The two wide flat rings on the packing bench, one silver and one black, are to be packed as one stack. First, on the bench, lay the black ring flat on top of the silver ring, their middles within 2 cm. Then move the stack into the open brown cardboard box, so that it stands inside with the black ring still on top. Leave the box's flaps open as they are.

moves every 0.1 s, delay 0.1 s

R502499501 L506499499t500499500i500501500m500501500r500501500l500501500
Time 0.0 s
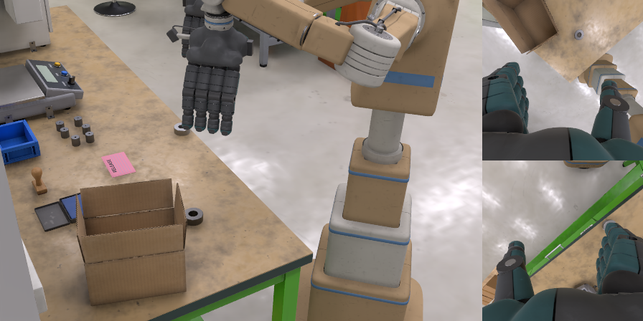C533 R472706759500600500476500403156t500404681i543593684m514593684r486593684l457593684e550667749 L490657557501600501526499597156t500597680i543407683m514407683r486407683l457407683e563611521

L503501501500502501500t500494500i500506500m500506500r500506500l500506500
R502498500 L500506505501504501500t500488500i500512500m500512500r500512500l500512500
L497513511501508502500t500488500i500512500m500512500r500512500l500512500
L493519516501512503500t500490500i500511500m500511500r500511500l500511500
L490523520502514503500t500490499i500511500m500511500r500511500l500511500
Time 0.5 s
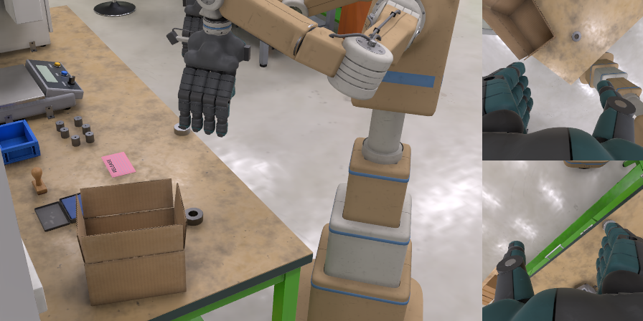C533 R472706759500600500476500403156t500404681i543593684m514593684r486593684l457593684e550667749 L488662560499600502534499594141t500586681i543419684m514419684r486419684l457419684e560617521

L489525521502516504500t500490499i500511500m500511500r500511500l500511500
L490525521502517505500t500490500i500511500m500511500r500511500l500511500
L491523520501517505500t500489500i500511500m500511500r500511500l500511500
L492522519501517505500t500489500i500511500m500511500r500511500l500511500
L492522519502517505500t500489500i500511500m500511500r500511500l500511500
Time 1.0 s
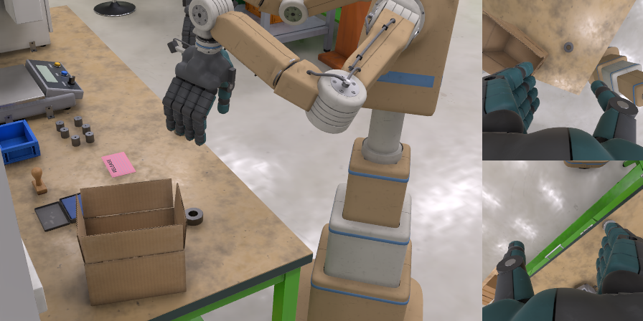C533 R472706759500600500476500403156t500404681i543593684m514593684r486593684l457593684e550667749 L481676571493600506562500579112t500573681i543435684m514435684r486435684l457435684e552638525

L492522518502516506500t500490500i500511500m500511500r500511500l500511500
L493522517502516506500t500489500i500511500m500511500r500511500l500511500
L494521517502516506500t500489500i500504500m500504500r500504500l500504500
L494520517502516506500t500489500i500505500m500505500r500505500l500505500
L495520516502516506500t500498500i500502500m500502500r500502500l500502500
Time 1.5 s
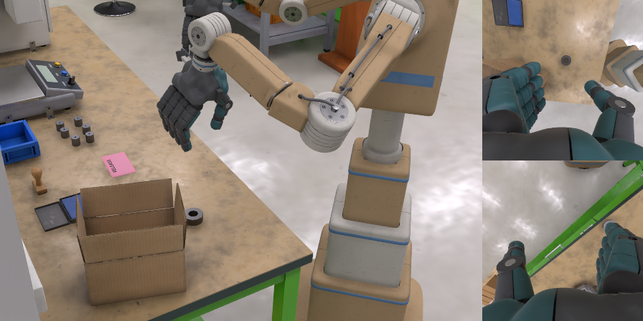C533 R472706759500600500476500403156t500404681i543593684m514593684r486593684l457593684e550667749 L475689581486598513583505556085t500559681i543448684m514448684r486448684l457448684e550653530

L496519516502515506500t500491499i500507499m500507499r500507499l500507499
L496517515502514506500t500497500i500502500m500502500r500502500l500502500
L497513512502511505500t500492499i500503499m500503499r500503499l500503499
L498510508501508503500t500499500i500499500m500499500r500499500l500499500
L500506506501506502500
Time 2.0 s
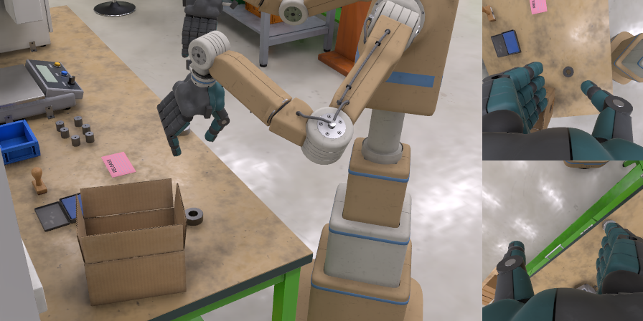C533 R472706759500600500476500403156t500404681i543593684m514593684r486593684l457593684e550667749 L472699588481596521594511533073t500551680i543452683m514452683r486452683l457452683e551664534

L501502504
L502499502500501501500i500499500m500499500r500499500l500499500
hold
hold
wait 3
L503496500
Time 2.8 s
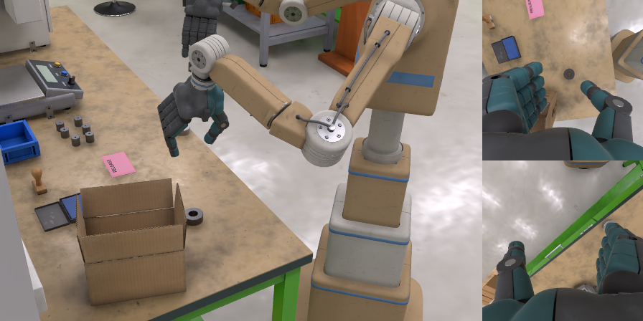C533 R472706759500600500476500403156t500404681i543593684m514593684r486593684l457593684e550667749 L471700590480596522595513529074t500551680i543451683m514451683r486451683l457451683e551666535

hold
hold
hold
R502499501
R502503501e496499498 L502502500e496509506
R502508501e496504498 L502507500e496515506
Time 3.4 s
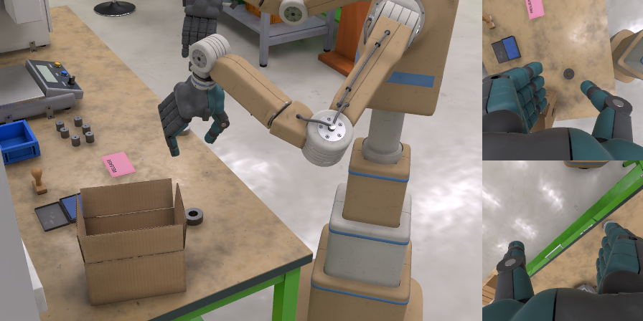C533 R472706759500600500476500403156t500404681i543593684m514593684r486593684l457593684e550667749 L472700590480596522595513529074t500551680i543451683m514451683r486451683l457451683e551666535

R503514500e496511498 L502513500e496521506
R502519500e496515498 L501518500e496525506
R502524500e497518498 L502523500e497529507
R502524501e497518498 L502524501e497529507
R502521501e497517498 L502521501e496528506
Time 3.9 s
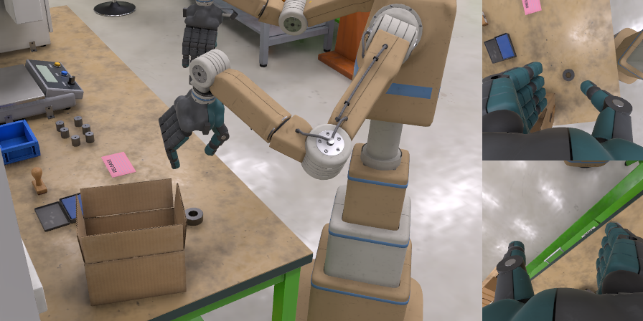C533 R472717759500600500476500403156t500404681i543593684m514593684r486593684l457593684e550676749 L472711590480596522595513529074t500551680i543451683m514451683r486451683l457451683e551674535

R502521501e496517498 L502520500e496527506
R502520500e496517498 L502519500e496526506
R502520500e496516498 L502519500e496526506
R502518500e496516499 L502518500e496525505
R502520501e496517499 L502519500e496526505
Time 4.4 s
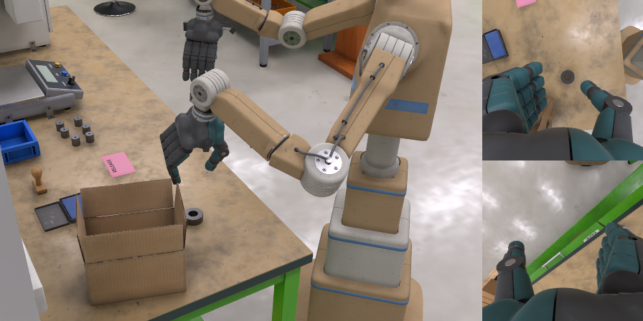C533 R472729759500600500476500403156t500404681i543593684m514593684r486593684l457593684e550688749 L472723590480596522595513529074t500551680i543451683m514451683r486451683l457451683e551686535

R502520501e496517499 L502520500e496526506
R502520500e496517499 L501519501e496526506
R502518500e496516499 L501517501e495525505
R502519500e496517499 L502518500e495525505
R502519501e496517499 L502519500e496525505
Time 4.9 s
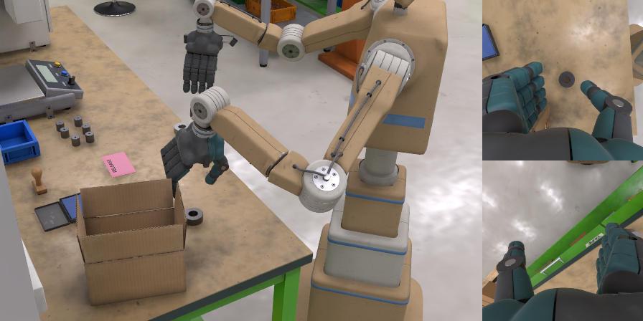C533 R472741759500600500476500403156t500404681i543593684m514593684r486593684l457593684e550700749 L472734590480596522595513529074t500551680i543451683m514451683r486451683l457451683e551697534

R502519501e496516499 L502518500e496525505
R502518501e496516499 L501517500e496524504
R502515500e495515499 L501515500e495522504
R502510500e495512500 L501510500e494518503
Re495505499 L502503500
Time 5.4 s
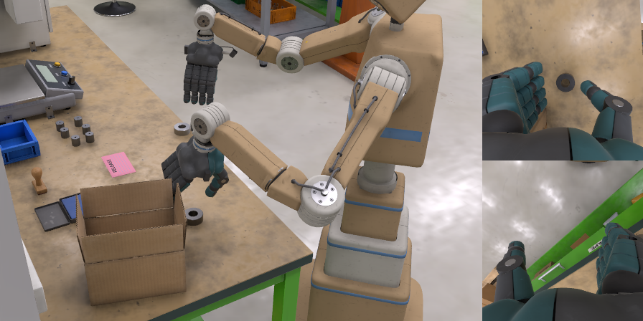C533 R472751759500600500476500403156t500404681i543593684m514593684r486593684l457593684e550711749 L472744590480596522595513529074t500551680i543451683m514451683r486451683l457451683e551707534

hold
hold
hold
hold
L501505500
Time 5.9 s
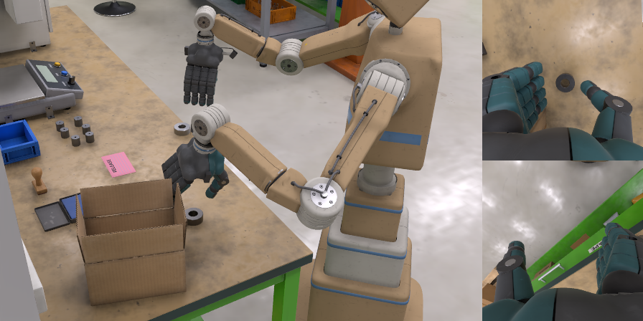C533 R472751759500600500476500403156t500404681i543593684m514593684r486593684l457593684e550714750 L472745590480596522595513529074t500551680i543451683m514451683r486451683l457451683e551709533

L502513500
L503521500500501500500
L503525499500502501500
L502525500501502501500
L502522500500502500500
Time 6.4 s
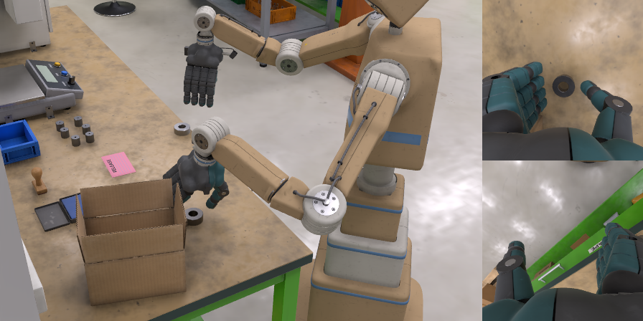C533 R472751759500600500476500403156t500404681i543593684m514593684r486593684l457593684e550714750 L472755589481595522595513527074t500552680i543451683m514451683r486451683l457451683e553715535

L501516500
L502511500
L501509499500500501500t500502500
hold
Lt500504501
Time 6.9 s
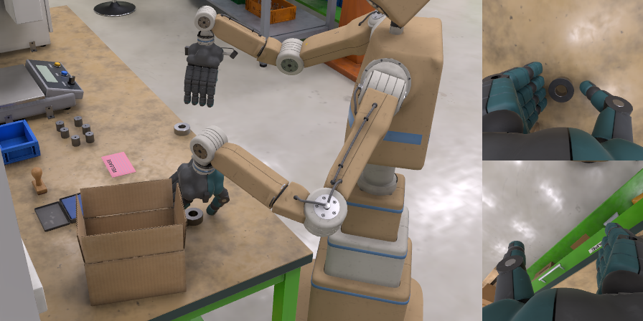C533 R473751759500600500476500403156t500404681i543593684m514593684r486593684l457593684e550714750 L472760590483596524596511525073t500550679i543451683m514451683r486451683l457451683e554719537

hold
R501499500 Lt500504501l500499500
Lt500504502
Lt500505502
hold
Lt500499501i500503500m500503500r500503500l500502500
L502505499t500495500i500505500m500505500r500505500l500505500
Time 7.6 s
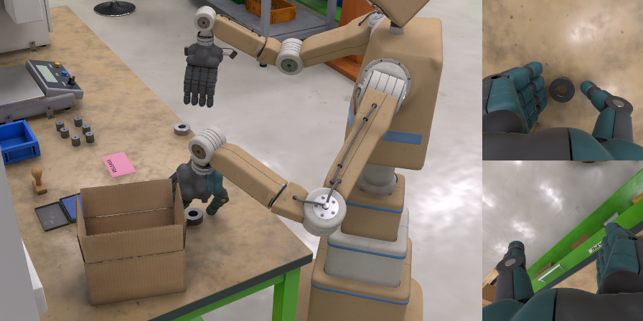C533 R472751759500600500476500403156t500404681i543593684m514593684r486593684l457593684e549713750 L472760590484596524596510526074t500551680i543451683m514451683r486451683l457451683e554719538

L502502499t500492500i500508500m500508500r500508500l500508500
Lt500488500i500512500m500512500r500512500l500512500
L501502499t500488500i500512500m500512500r500512500l500512500
Lt500488500i500512500m500512500r500512500l500512500
L502502500t500489500i500505500m500505500r500499500l500505500
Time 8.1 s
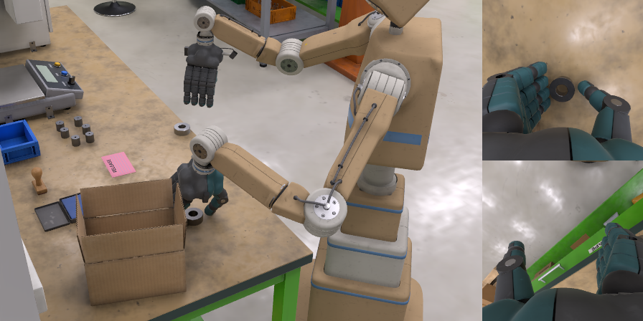C533 R472751759500600500476500403156t500404681i543593684m514593684r486593684l457593684e549714750 L472760589482596523596512525057t500544680i543461683m514461683r486461683l457461683e554719537

Lt500501500i500505500m500505500l500505500
Lt500497499i500502499m500502499r500502499l500502499
Lt500488497i500507498m500507498r500507498l500507498
Lt500479495i500510498m500510498r500510498l500510498
Lt500476494i500511498m500511498r500511498l500511498
hold
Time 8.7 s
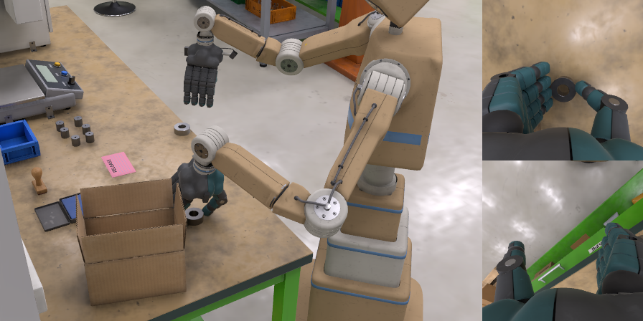C533 R472751759500600500476500403156t500404681i543593684m514593684r486593684l457593684e549714750 L472760589481596523596513525048t500539679i543466683m514466683r486466683l457466683e555719537

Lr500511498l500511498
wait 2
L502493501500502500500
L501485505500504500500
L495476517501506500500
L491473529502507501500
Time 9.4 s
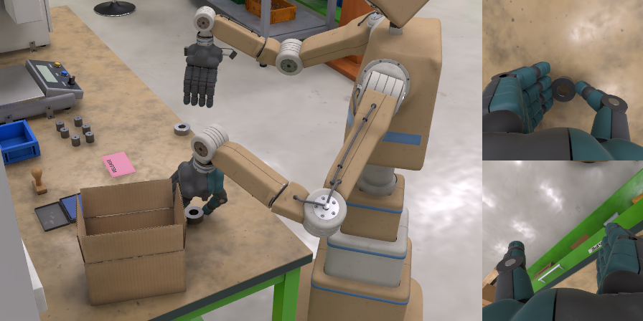C533 R472751759500600500476500403156t500404681i543593684m514593684r486593684l457593684e550714750 L472758590482596523597513522047t500539679i543466684m514466684r486466684l457466684e554718537

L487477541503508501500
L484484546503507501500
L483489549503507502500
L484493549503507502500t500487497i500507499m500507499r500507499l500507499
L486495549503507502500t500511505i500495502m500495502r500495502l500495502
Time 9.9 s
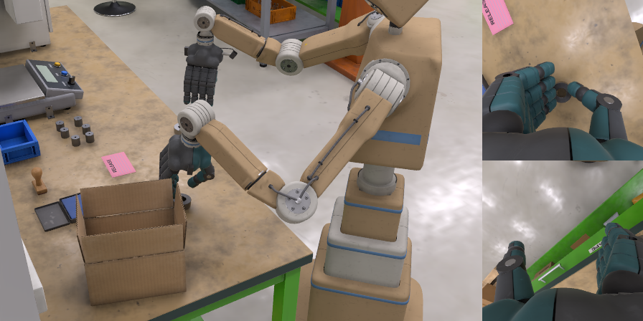C533 R472751759500600500476500403156t500404681i543593684m514593684r486593684l457593684e550714750 L463749611484594530599514510021t500522675i543475682m514475682r486475682l457475682e538725556

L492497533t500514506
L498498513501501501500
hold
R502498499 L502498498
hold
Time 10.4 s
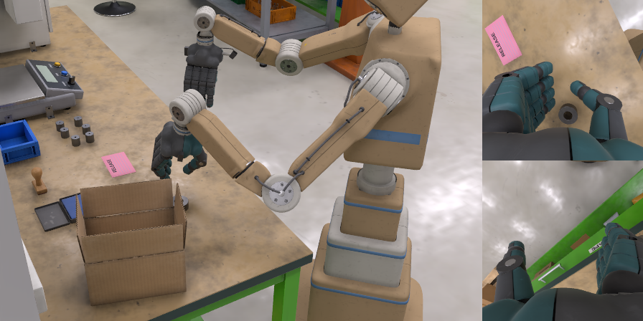C533 R472751759500600500476500403156t500404681i543593684m514593684r486593684l457593684e550714750 L458748625484593534599515503034t500531680i543471683m514471683r486471683l457471683e532729570

hold
R502499501 L502498495499498500500t500504500i500497500m500497500r500497500l500497500
L503497489499496499500t500509500i500491500m500491500r500491500l500491500
L503497485499495499500t500514500i500486500m500486500r500486500l500486500
L502497483499494499500t500518500i500483500m500483500r500483500l500483500
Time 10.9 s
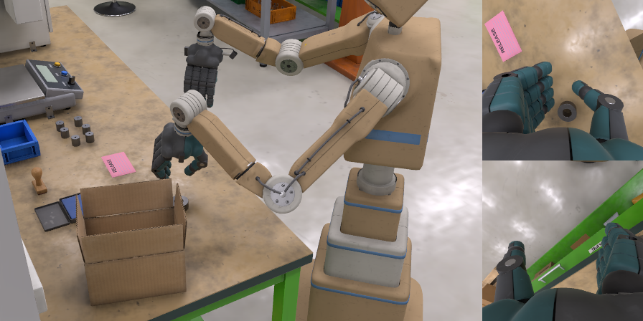C533 R472751759500600500476500403156t500404681i543593684m514593684r486593684l457593684e550714750 L459747622484593533599515506041t500535680i543468684m514468684r486468684l457468684e533728568

L502497483499493499500
L503497483499493499500
L503497482498494498500
L503497482498494498500
L502497483498493498500
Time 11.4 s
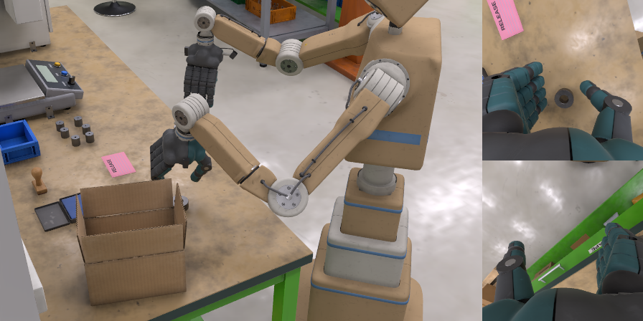C533 R472751759500600500476500403156t500404681i543593684m514593684r486593684l457593684e550714750 L460747613483594529598513518074t500551681i543451684m514451684r486451684l457451684e535725560

L502498483498493498500
L502498483498494498500
L503499484497494498500
L502502488496495497500
L502507494495497496500
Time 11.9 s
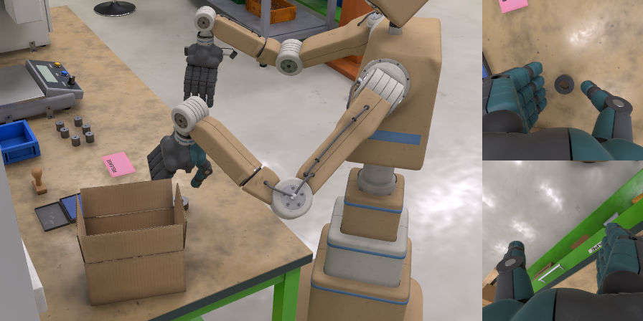C533 R472751759500600500476500403156t500404681i543593684m514593684r486593684l457593684e550714750 L461747603483596523595510529075t500552680i543451684m514451684r486451684l457451684e537722554

L502515499496499497500
L501521502497500498500
L501522503497500498500
L501519503497501499500
L502514502497501499500
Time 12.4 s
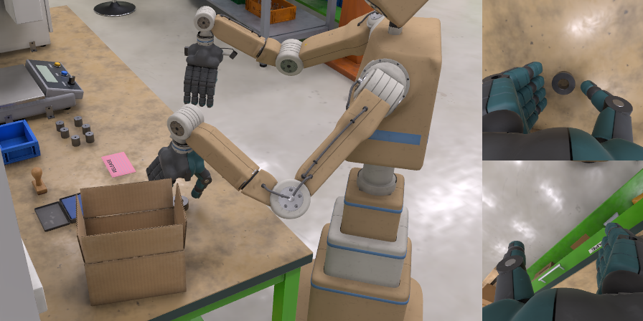C533 R472751759500600500476500403156t500404681i543593684m514593684r486593684l457593684e550714750 L461756602489598516595506531075t500552680i543451684m514451684r486451684l457451684e536727560

L502510501
L501504501
hold
L501503501500500500500
hold
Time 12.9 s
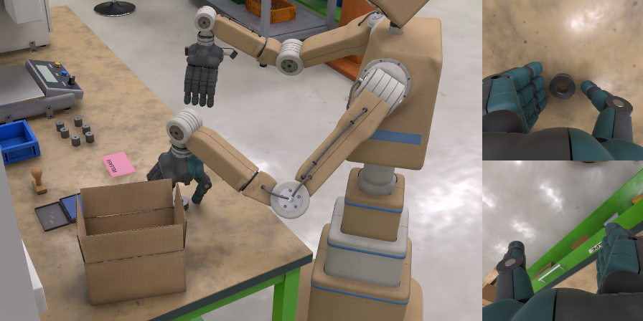C533 R473751759500600500476500403156t500404681i543593684m514593684r486593684l457593684e550714750 L461760602490599514595505530075t500552680i543451684m514451684r486451684l457451684e536729564

Lt500501500
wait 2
L501502500t500495500i500505500m500505500r500505500l500505500
L501500500t500492500i500508500m500508500r500508500l500508500
Lt500488500i500512500m500512500r500512500l500512500
Lt500488500i500512500m500512500r500512500l500512500
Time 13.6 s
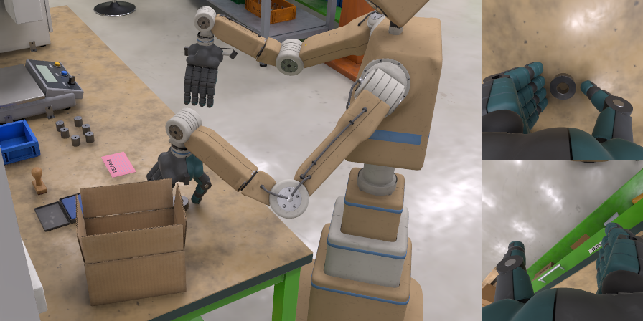C533 R472752759500600500476500403156t500404681i543593684m514593684r486593684l457593684e550714750 L460760602490599513595505530071t500550680i543454684m514454684r486454684l457454684e536729564

Lt500488500i500512500m500512500r500512500l500512500
Lt500497500i500501500m500501500r500501500l500501500
Lt500493498i500501499m500501499r500501499l500501499
Lt500485496i500504498m500504498r500504498l500504498
L502501500t500479494i500508498m500508498r500508498l500508498
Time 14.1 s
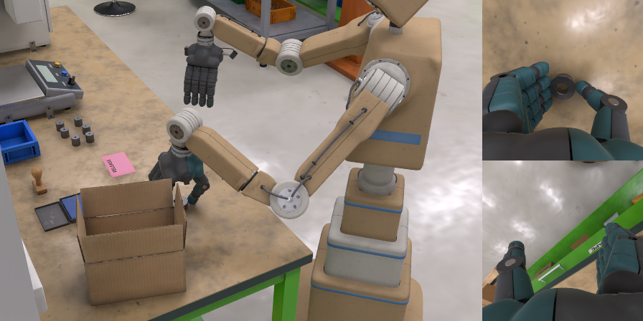C533 R472751759500600500476500403156t500404681i543593684m514593684r486593684l457593684e550714750 L460760602489599513595506529051t500540680i543464684m514464684r486463684l457464684e536729564

Lr500509498l500509498
Lt500479494i500511498m500511498r500512498l500512498
hold
hold
L503494500503502500500
L502486501504505501500
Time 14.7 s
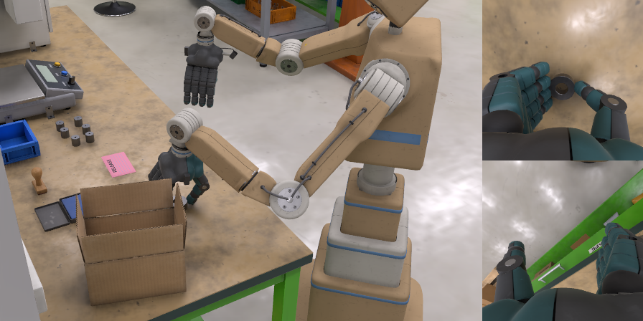C533 R472751759500600500476500403156t500404681i543593684m514593684r486593684l457593684e550714750 L460760602489599513595507529047t500537679i543465683m514465683r486464683l457465683e536730564

L496477508505508503500
L490472519506510504500
L484475533506510504500
L481481544506510504500
L481488550504510503500
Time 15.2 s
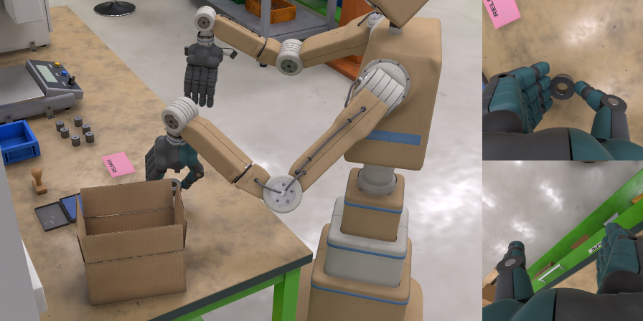C533 R472751759500600500476500403156t500404681i543593684m514593684r486593684l457593684e550714750 L454750612487596524598510514047t500537679i543465683m514465683r486465683l457465683e532725565

L483492550503510503500
L486494552502510503500
L490495552501509502500
L493496554500510501500
L496497554499510501500
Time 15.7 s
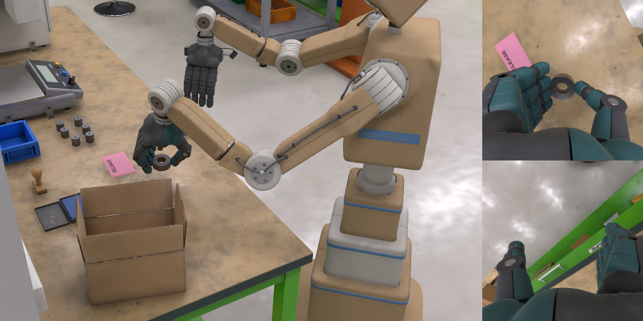C533 R472751759500600500476500403156t500404681i543593684m514593684r486593684l457593684e550714750 L445748640489595531599513496047t500537679i543465683m514465683r486465683l457465683e521724589

L500498554498509500500
L503497555497509499500
L508496555496510499500
L512496553496510499500
R502498499 L514496552496509499500
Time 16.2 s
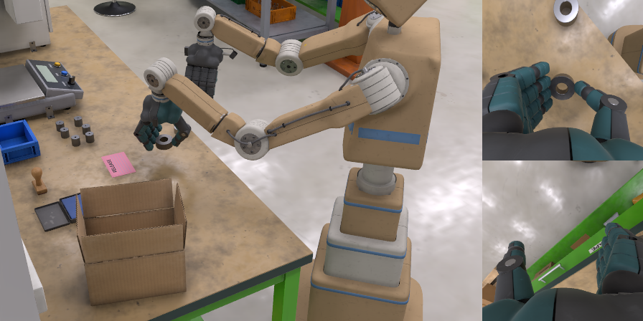C533 R472752759500600500476500403156t500404681i543593684m514593684r486593684l457593684e550714750 L445749669497596527597509476047t500537679i543465683m514465683r486465683l457465683e516717616

L515496550496509499500
L515496542496508499500
L513496534497506500500
L510496523498504500500
L508497514499503500500
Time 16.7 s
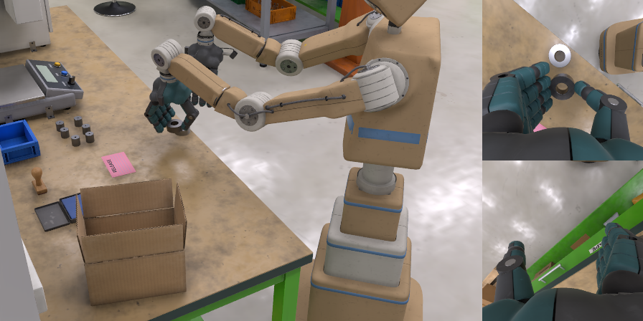C533 R472752760500600500476500403156t500404681i543593684m514593684r486593684l457593684e550714750 L451748693503598519592504462047t500537679i543465683m514465683r486465683l457465683e517706636

L505497505
hold
hold
hold
hold
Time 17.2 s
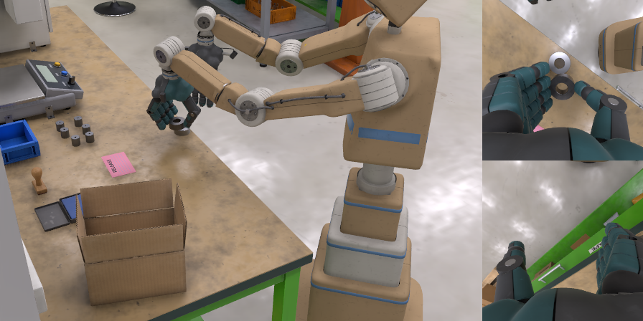C533 R472751759500600500476500403156t500404681i543593684m514593684r486593684l457593684e550714750 L452748696504598519592504460047t500537679i543465683m514465683r486465683l457465683e517704640

L503498504
L505498511500501500500
L507501518500502500500
L509504521500502500500
L508509518
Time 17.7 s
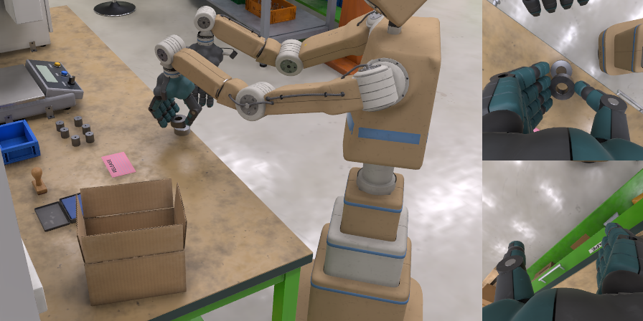C533 R472751760500600500476500403156t500404681i543593684m514593684r486593684l457593684e550714750 L453750702505598518591503459047t500537679i543465683m514465683r486465683l457465683e517701643

L506510512
L505510505500500500500
L504507500t500479495m500511497l500510498
L503502498
hold
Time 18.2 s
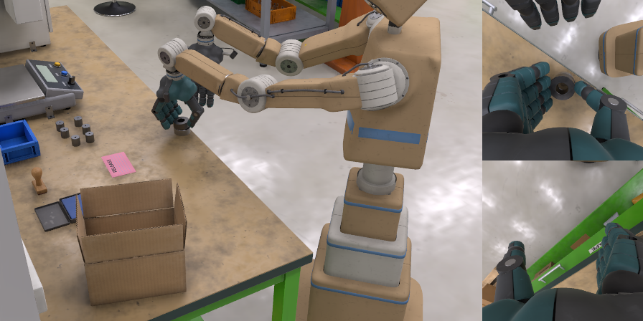C533 R472751759500600500476500403156t500404681i543593684m514593684r486593684l457593684e550714750 L454755708505598518591503458047t500538679i543465683m514465683r486465683l457465683e519698648

hold
L504501497
hold
hold
L504502497t500484496i500507498m500508498r500508498l500507498
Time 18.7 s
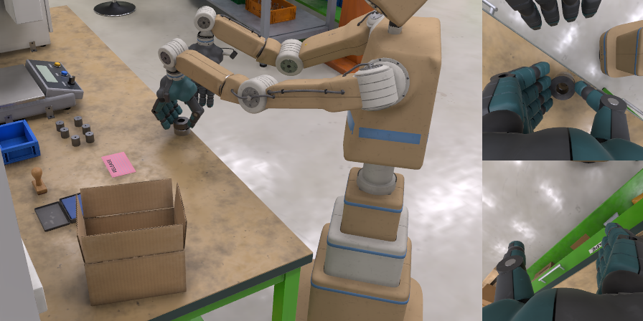C533 R472752760500600500476500403156t500404681i543593684m514593684r486593684l457593684e550714750 L454755708505598518591503458047t500538680i543465683m514465683r486465683l457465683e519698648

Lt500494499i500502500m500503500r500503500l500502500
Lt500501500i500499500m500499500r500499500l500499500
Lt500501500i500498500m500498500r500498500l500498500
Lt500501500i500498500m500498500r500498500l500498500
Lt500501500i500497500m500497500r500497500l500497500
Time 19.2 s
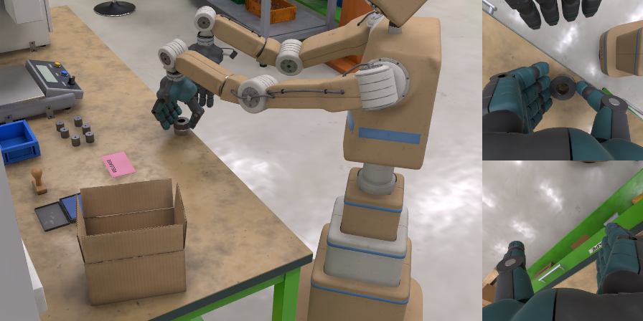C533 R472752760500600500476500403156t500404681i543593684m514593684r486593684l457593684e550714750 L454755708505598518591503458051t500541680i543464683m514464683r486464683l457464683e519698648

Lt500505500i500494500m500494500r500494500l500494500
Lt500513500i500489500m500489500r500486500l500489500
Li500490500m500490500r500489500l500490500
Lt500509500i500493500m500493500l500493500
Lt500504500
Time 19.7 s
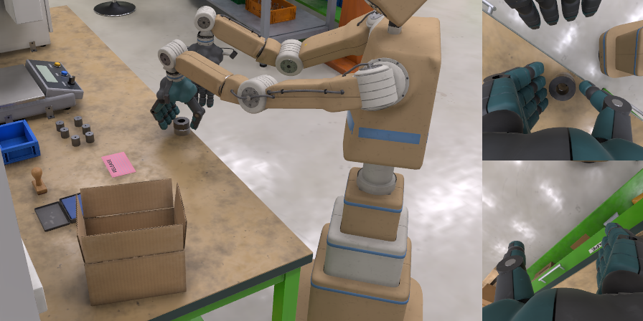C533 R472751760500600500476500403156t500404681i543593684m514593684r486593684l457593684e550714750 L454756708505598518591503458071t500550680i543453683m514453683r486453683l457453683e519698648

hold
L504499497
L504504498
L505510499501500501500
L505511499
L505509499501500501500
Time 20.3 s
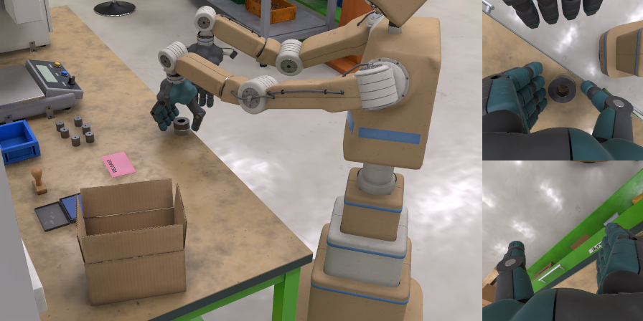C533 R472751760500600500476500403156t500404681i543593684m514593684r486593684l457593684e550714750 L454758708505598518591503459074t500552680i543451683m514451683r486451683l457451683e519700648

L504504499
L504503498
Ll500499501
hold
Ll500498501
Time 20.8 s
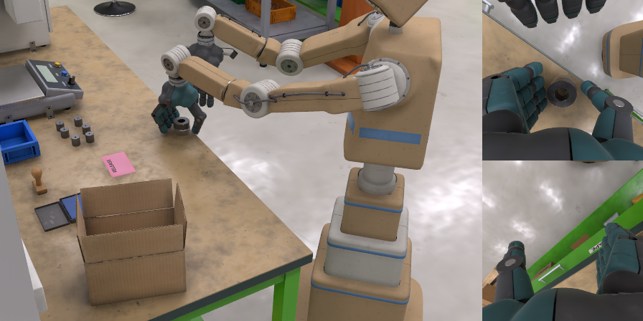C533 R473751759500600500476500403156t500404681i543593684m514593684r486593684l457593684e550714750 L454760709502598519591506459074t500552680i543452683m514452683r486452683l457452683e520702648

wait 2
Lt500494501i500505501m500505501r500505501l500505501
Lt500489500i500511500m500511500r500511500l500511500
Lt500488500i500512500m500512500r500512500l500512500
Lt500488500i500512500m500512500r500512500l500512500
Lt500499500i500507500m500507500r500507500l500507500
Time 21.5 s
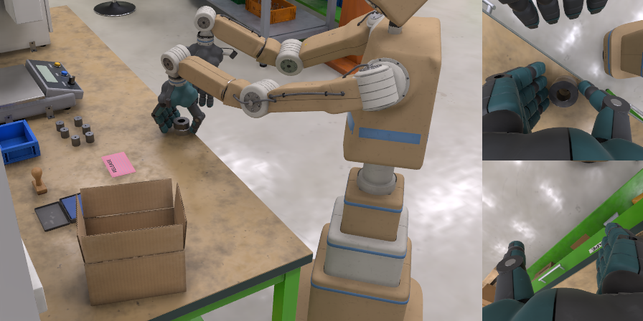C533 R472752760500600500476500403156t500404681i543593684m514593684r486593684l457593684e550714750 L454760709502598519591506459060t500545680i543459683m514459683r486459683l457459683e520702648

Lt500496499i500499500m500499500r500499500l500499500
Lt500489497i500501499m500501499r500501499l500501499
Lt500479494i500505498m500505498r500505498l500505498
Lt500479494i500507498m500507498r500507498l500507498
Lt500479494i500511498m500511498r500512498l500512498
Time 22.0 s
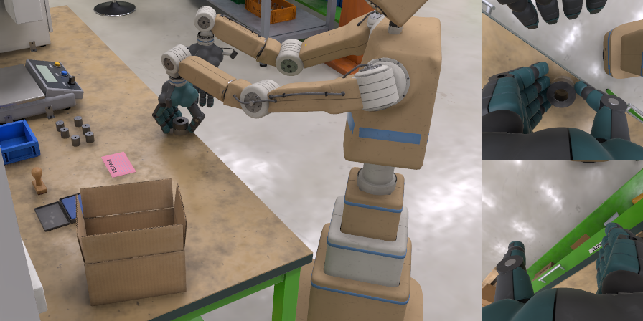C533 R472752760500600500476500403156t500404681i543593684m514593684r486593684l457593684e550714750 L454760709502598519591506458048t500537679i543463683m514463683r486463683l457463683e520702648

Lt500480495
Lr500512498
hold
L505498495
L505491494501498496500
L500480490502495496500
L493468485502493498500l500509498
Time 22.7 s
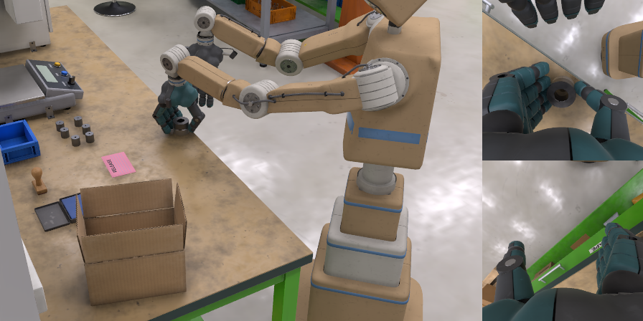C533 R472752760500600500476500403156t500404681i543593684m514593684r486593684l457593684e550714750 L454759708504598519592504460047t500537679i543464683m514465683r486464683l457465683e520702647

L486464476500493499500
L481467465499494499500
L478472457499494500500
L478474455500493500500
L480476455500493500500
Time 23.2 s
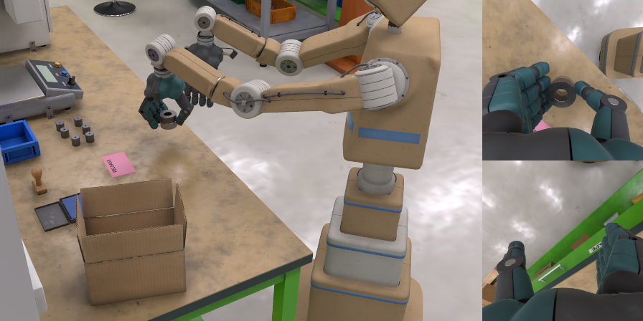C533 R472752759500600500476500403156t500404681i543593684m514593684r486593684l457593684e550714750 L444744692502598520596503472047t500537679i543465683m514465683r486464683l457465683e514697639

L481476455499494501500
L482477455499494501500
L482478455499493500500
L483478454499493500500
L485478453499493500500
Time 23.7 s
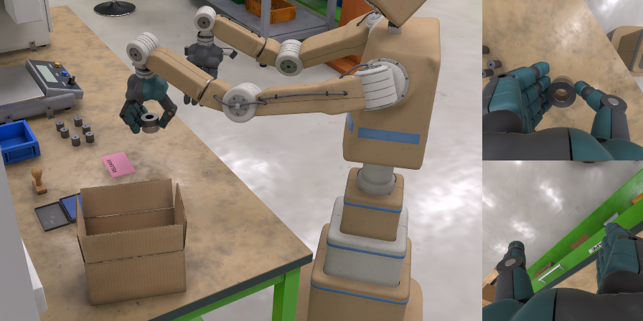C533 R472751759500600500476500403156t500404681i543593684m514593684r486593684l457593684e550714750 L433734668500598519599503485047t500537679i543465683m514465683r486464683l457465683e508693625

L485478452499493501500
L486478452500493501500
L489479452500493501500
L490479452499493501500
L491479452499493500500
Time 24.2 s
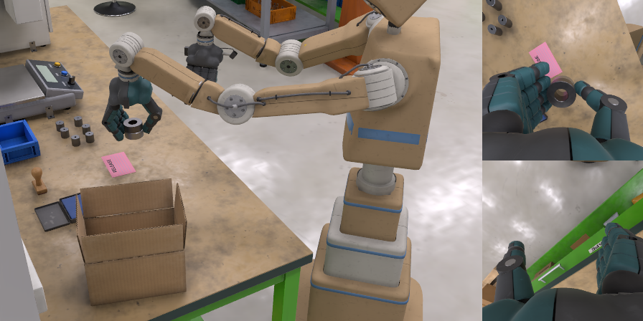C533 R472751759500600500476500403156t500404681i543593684m514593684r486593684l457593684e550714750 L424724642497598518600504497047t500537679i543465683m514465683r486464683l457465683e504686611

L492478452500493500500
L494479451500493501500
L495479452500493502500
L497479451499492502500
L499478451499492501500
